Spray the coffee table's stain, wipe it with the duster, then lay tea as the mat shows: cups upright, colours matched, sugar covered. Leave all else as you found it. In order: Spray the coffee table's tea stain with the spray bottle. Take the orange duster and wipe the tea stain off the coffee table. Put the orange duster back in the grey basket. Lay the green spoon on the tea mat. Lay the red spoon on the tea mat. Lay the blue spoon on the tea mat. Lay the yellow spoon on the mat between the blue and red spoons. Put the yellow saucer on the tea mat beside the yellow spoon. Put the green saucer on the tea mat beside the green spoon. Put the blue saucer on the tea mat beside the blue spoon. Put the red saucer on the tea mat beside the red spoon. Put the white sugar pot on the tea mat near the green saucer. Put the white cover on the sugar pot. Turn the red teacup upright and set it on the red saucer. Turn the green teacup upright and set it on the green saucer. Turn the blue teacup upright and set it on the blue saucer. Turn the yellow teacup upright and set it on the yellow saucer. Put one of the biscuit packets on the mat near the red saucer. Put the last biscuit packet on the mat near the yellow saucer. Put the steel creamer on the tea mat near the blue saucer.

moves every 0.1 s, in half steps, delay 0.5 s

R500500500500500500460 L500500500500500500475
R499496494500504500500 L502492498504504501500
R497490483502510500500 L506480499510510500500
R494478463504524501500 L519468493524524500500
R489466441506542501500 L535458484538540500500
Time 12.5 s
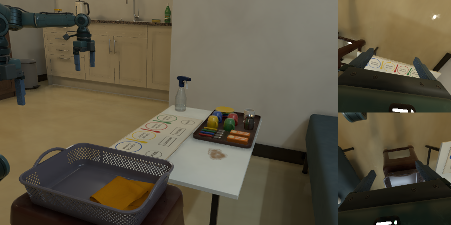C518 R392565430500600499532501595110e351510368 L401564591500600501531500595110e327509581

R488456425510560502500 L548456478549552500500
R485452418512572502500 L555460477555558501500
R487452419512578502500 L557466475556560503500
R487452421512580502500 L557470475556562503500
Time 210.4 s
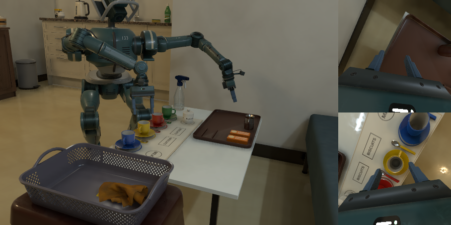C518 R472612572510594468405500470074e399529587 L604617663534594497490500400056e545533720

hold
hold
hold
B502499496
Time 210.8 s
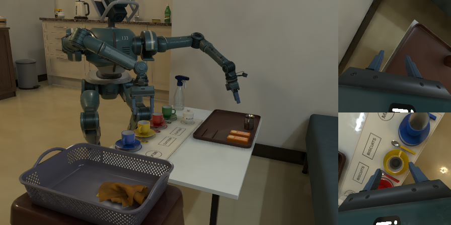C518 R472612572510594468405500470074e399529587 L608620668534594499496500400056e545534719

B507496484
B514491467
B521487451
B526484439
B528482433
B528482433
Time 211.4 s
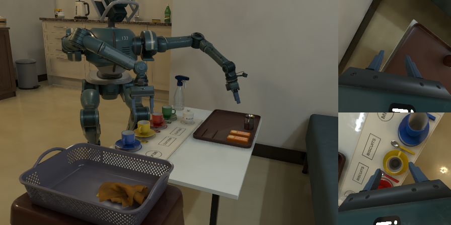C518 R472612571510594468404500470074e399529587 L608620667534594498495500400056e546534718

B526483438
B522486448
B515490464
B508495481
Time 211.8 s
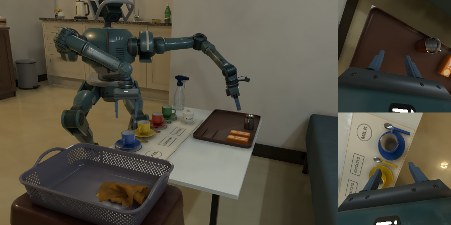C518 R451612553504594467401499486074e384528581 L600620626533594493480500402056e546534692

hold
hold
hold
hold
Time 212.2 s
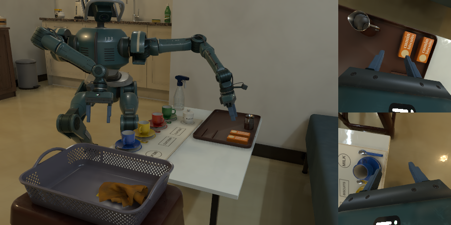C518 R426612539499594467400500501074e362529576 L585620587532594488465500406056e542534656

hold
L509504495
L519508487
L533516478
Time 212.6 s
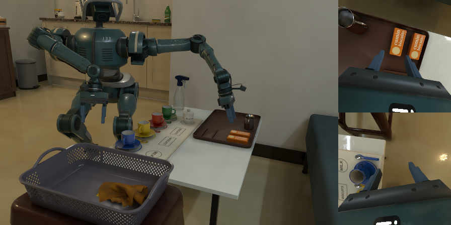C518 R421612536498594467400500505074e358529575 L582620579532594487462500408056e540534649

L540522475
L532524479
L518520489
L509512495
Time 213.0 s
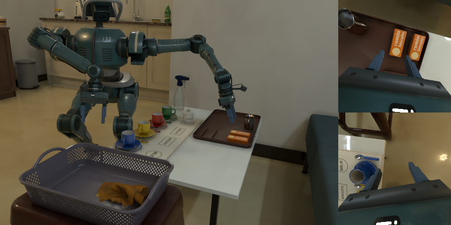C518 R421612536498594466400500505074e358529576 L582620579532594487461500408056e540534649

hold
hold
hold
hold
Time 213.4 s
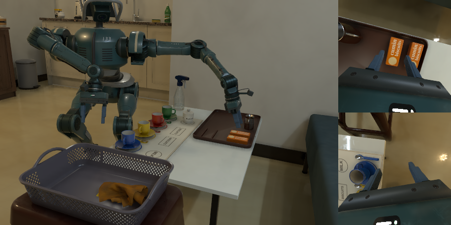C518 R421612536498594466400500505074e358528575 L590625574531594487461500408056e541540642

hold
hold
L501500503
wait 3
L498506499
L498514499
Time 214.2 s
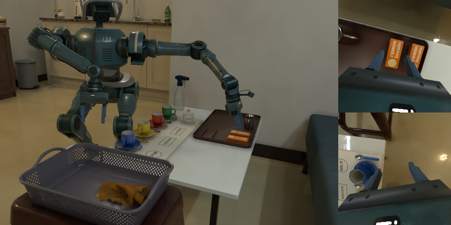C518 R421612536498594466400500505074e358529575 L590626574532594487461500408056e541542641

L500526500
L504532500
L505532498
L505526498
L504518500
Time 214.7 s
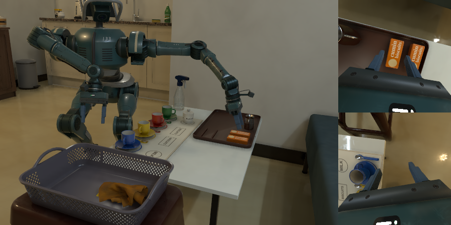C518 R421612536498594466400500505074e358529575 L590626574532594487461500408056e541542641

L503512499500500500497
L501506498500500500497
L500502500500500500497
L500500500
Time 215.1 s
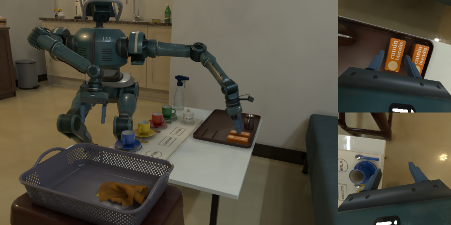C518 R421612536498594466400500505074e358528575 L591632574531594487461500408056e540544638

L500500500498500499497
hold
L500500500500500500497
hold
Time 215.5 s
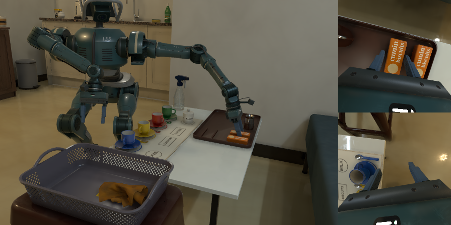C518 R421612536498594466400500505074e358528575 L591635574531594487461500408053e540546637

L500500500500500500497
L500500500500500500512
hold
hold
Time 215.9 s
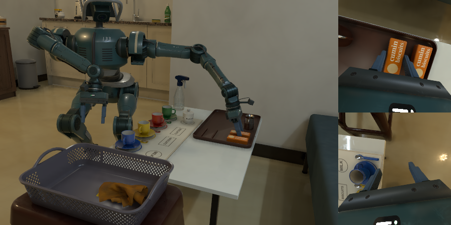C518 R421612536498594466400500505074e358528575 L591635574532594486461500408047e540546637

hold
L500498500
L498492499
L497482501
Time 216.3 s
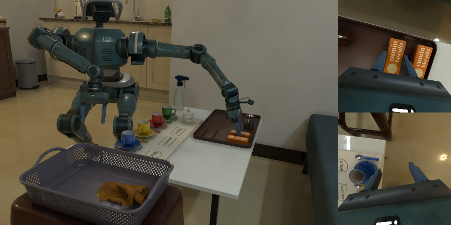C518 R421612536498594466400500505074e358529575 L591635574532594487461500408047e540546637

L495468502
L494458504
L494462504
L495476502
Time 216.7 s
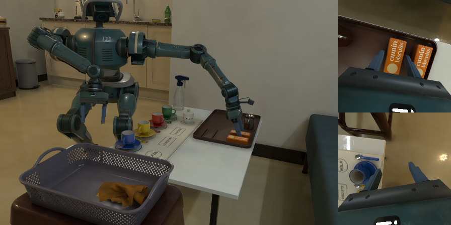C518 R421612536498594466400500505074e358529575 L591635574532594487461500408056e540546637

L497490501
hold
hold
L500500500
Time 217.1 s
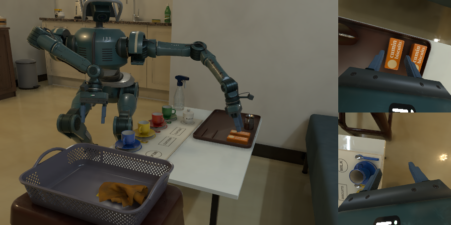C518 R421612536498594466400500505074e358529575 L591629574532594487462500408056e540543640

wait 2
L502506501
L504516500
L504526500
L504534497
L505532498
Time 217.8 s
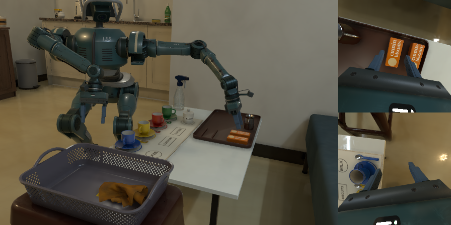C518 R421612536498594466400500505074e358529575 L590626575532594487462500408056e541541642

L505526498
L504516500
L501512498500500500497
L501508498500500500497
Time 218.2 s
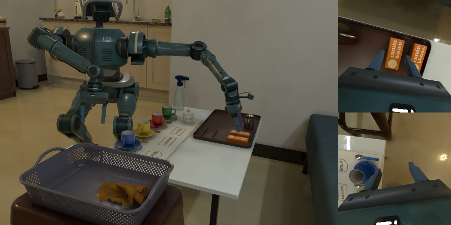C518 R421612536498594466400500505074e358528575 L590629575532594487462500408056e540542640

L500504500500500500497
hold
L500500500500500500497
hold
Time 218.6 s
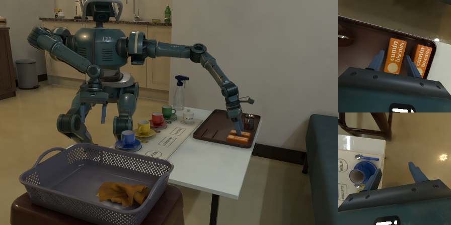C518 R421612536498594466400500505074e358528575 L591635574532594487462500408055e540545638

L500498500500500500497
hold
L500500500500500500512
hold
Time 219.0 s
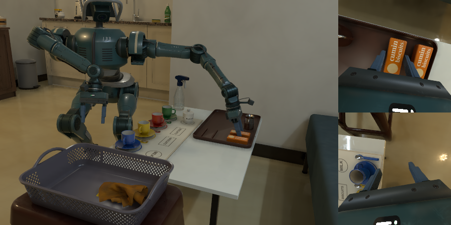C518 R421612536498594466400500505074e358528575 L591635574532594487462500408050e540546637

L500500500
hold
L500498500
L500492500
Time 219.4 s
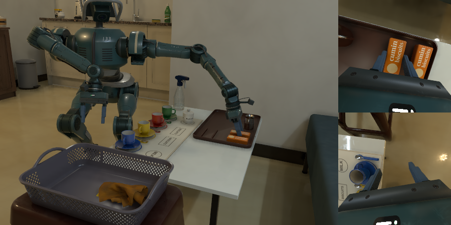C518 R421612536498594466400500505074e358529575 L591635574532594487462500408044e540546637

L497482501
L495468502
L492460503
L494464504
L495476502
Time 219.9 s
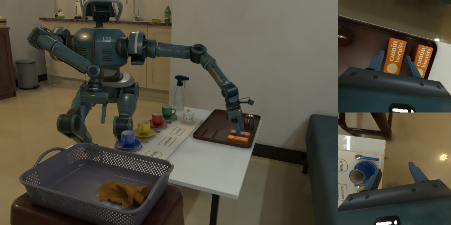C518 R421612536498594466400500505074e358529575 L591635574532594487462500408056e540546637

L497488501
hold
hold
hold
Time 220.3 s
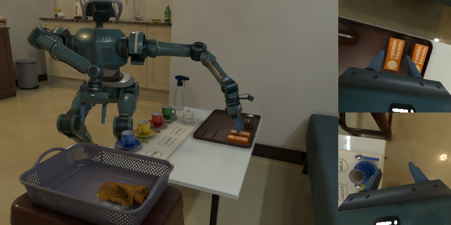C518 R421612536498594466400500505074e358529575 L591629575532594487462500408056e540542640

hold
L503506499
L504514500
L504526500
L505532498
L505532498
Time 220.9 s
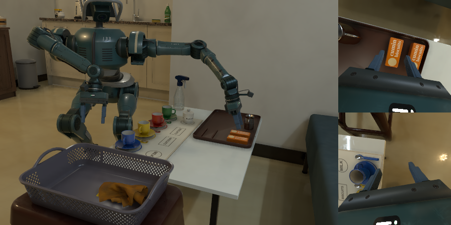C518 R421612536498594466400500505074e358529575 L590626575532594487462500408056e541541642

L505526498
L503518499
L501510498500500500497
L501506498500500500497
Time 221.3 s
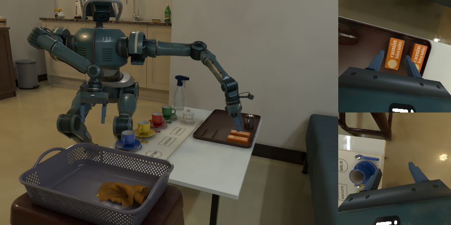C518 R421612536498594466400500505074e358528575 L591630575531594487462500408056e540542640

L500504500500500500497
L500502500500500500497
hold
L500498500500500500497
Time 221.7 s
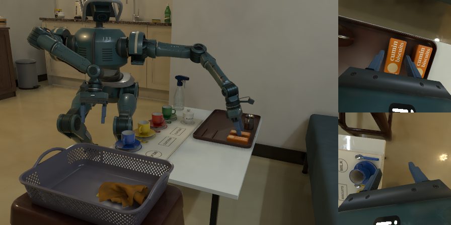C518 R421612536498594466400500505074e358528575 L592635574531594487462500408056e540545638

hold
L502500501500500500497
hold
L500500500500500500497
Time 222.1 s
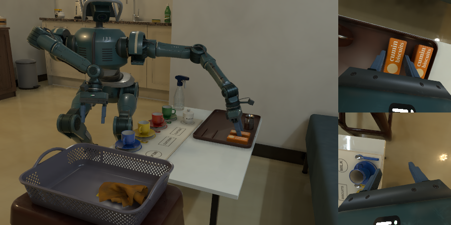C518 R421612536498594466400500505074e358528575 L592635574531594487462500408050e540546637

hold
L500500500500500500497
L500498500
L500486500500500500497
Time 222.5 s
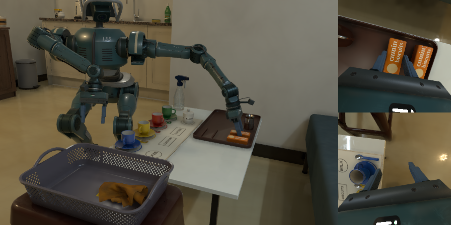C518 R421612536498594466400500505074e358529575 L592635574531594487462500408044e540546637

L495474502500496500500
L471466506500484500500
L442466511500470500500
L424470515500460500500
L419478517500454500500
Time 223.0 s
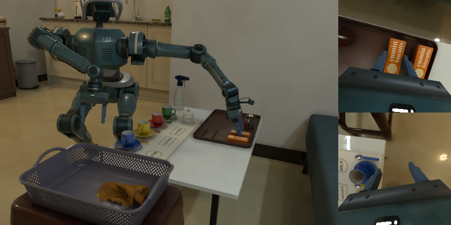C518 R421612536498594466400500505074e358529575 L592635574531594487462500408042e540546637

L419486517502452501500
L422490516501450503500
L425492514499450502500
L427492515500450500500
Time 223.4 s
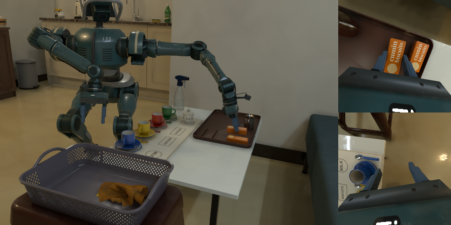C518 R421612536498594466400500505074e358529575 L585629576533594490472500404041e541541641

L427494515502450501500
L427496515502450501500
L427498515499450502500
L425498514499450502500
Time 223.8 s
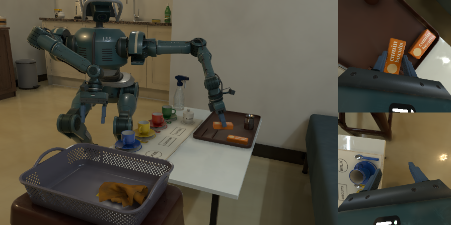C518 R421612536498594466400500505074e358529575 L569625579534594502506500400041e541538644

L425498514500450500500
L423500513502452501500
L418504515502452501500
L414506515500452500500
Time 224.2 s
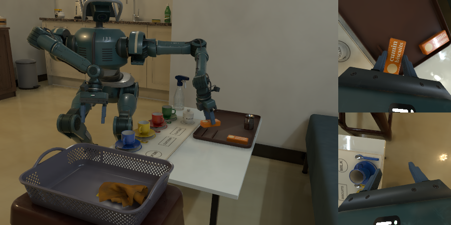C518 R421612536498594466400500505074e358529575 L555624582532594513537500407041e541539642

L416512514500456500500
L426518512500462500500
L447522509502472501500
L473520505500484500500
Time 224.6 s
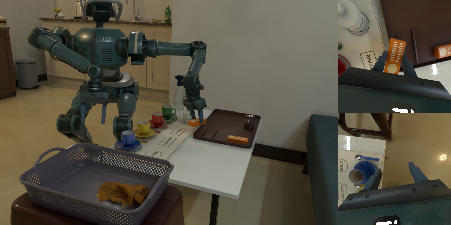C518 R421612536498594466400500505074e358528575 L540623585526594523567499426041e540542640

L490512502
L497504501499498502500
hold
hold
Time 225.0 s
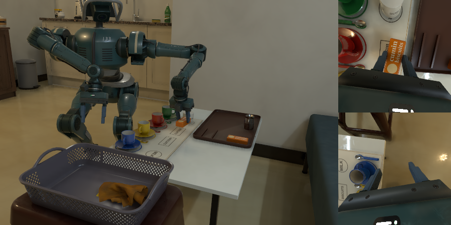C518 R421612536498594466400500505074e358528576 L522625588517594530588500452041e540546636

hold
L498504499
L496512500
L494520499
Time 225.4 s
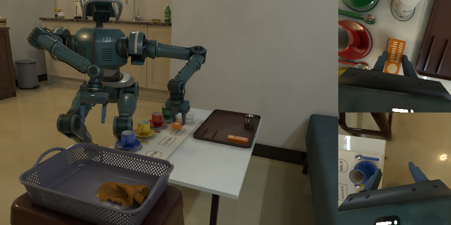C518 R421612536498594466400500505074e358528576 L516628589513594531592500462041e540548634

L496524500501500498500
L497522501
L498520499
L500514500
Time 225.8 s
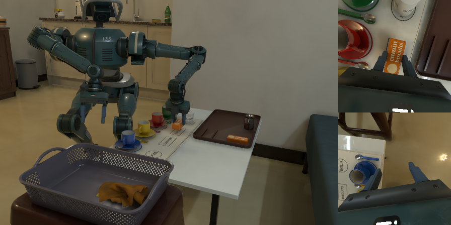C518 R421612536498594466400500505074e358528575 L516629589513594531592500462041e540548634

L500508500500502500513
hold
hold
hold
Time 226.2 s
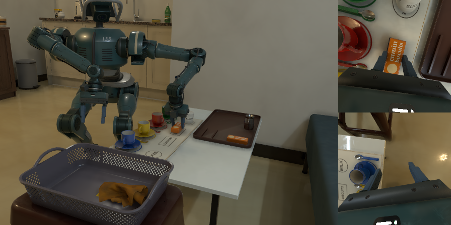C518 R421612536498594466400500505074e358529575 L515634589513594532592500462041e539550633

hold
hold
L499488497
L503472495
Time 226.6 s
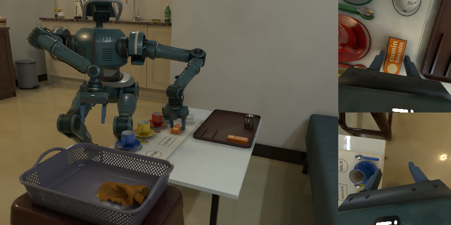C518 R421612536498594466400500505074e358528575 L515635589514594531592500461054e539551632

L520456485500510500500
L540450477500524500500
L560458471500536500500
L575472467500544500503
L579484468500548500500
L576488469500550500500
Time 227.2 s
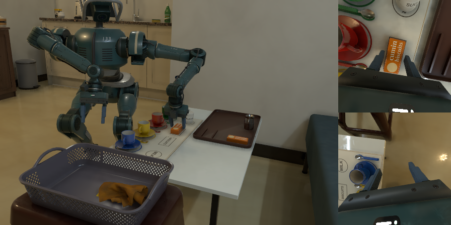C518 R421612536498594466400500505074e358529575 L516632588514594531592500461054e539550633

L572490469500550500500
L569492470498552499500
L567492470498552499500
L566494471500550500500
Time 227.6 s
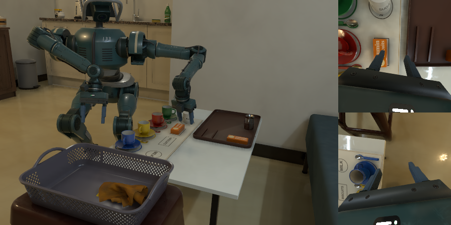C518 R421612536498594466400500505074e358529575 L525624583519594528583500444054e540547634

L566496471500550500500
L566498471498550499500
L567498470498550499500
L567500470500550500500
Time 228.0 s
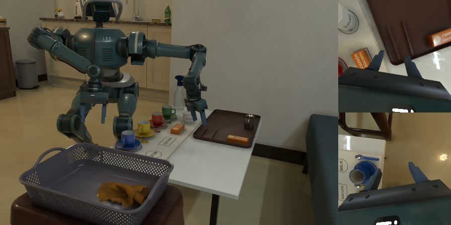C518 R421612536498594466400500505074e358528575 L541622577528594520558500418057e540545636

L570504469500550500500
L572506468498550499500
L572512468499546497500
L565516470501540498500
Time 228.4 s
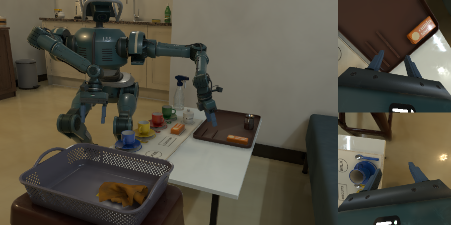C518 R421612536498594466400500505074e358528575 L557621570533594506520500402057e540544637

L547522480500528500500
L527518489498516499500
L511512496498508499500
hold
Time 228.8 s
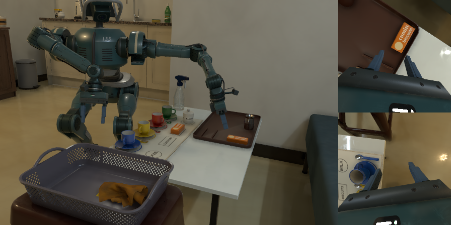C518 R421612536498594466400500505074e358528575 L572622563533594494483500401057e540545636

hold
hold
hold
L503508495
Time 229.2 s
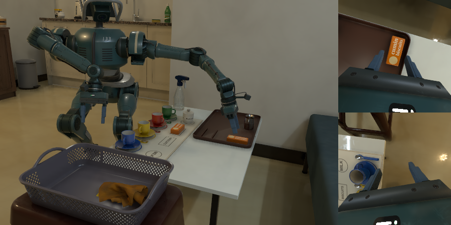C518 R421612536498594466400500505074e358528575 L582626559531594487463500407057e539549632

L506516492503502499500
L508524493
L506528496
L505524498
L503516499500500500497
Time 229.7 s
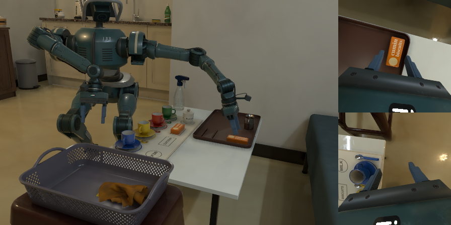C518 R421612536498594466400500505074e358529575 L583626558531594486462500408057e539550632

L502508501
L500504500500500500497
L500502500
L500500500500500500497
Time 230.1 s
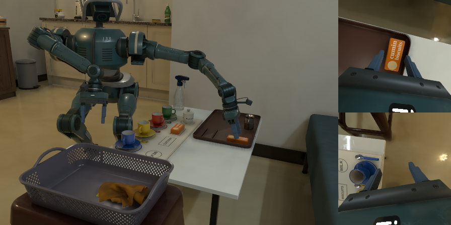C518 R421612536498594466400500505074e358528575 L584631557532594487461501408057e538553629

L500500500
L500500500500500500497
hold
L500500500500500500511
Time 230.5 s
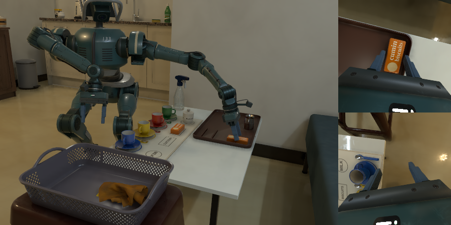C518 R421612536498594466400500505074e358528575 L584633557532594487461501408051e538554628

hold
hold
hold
hold
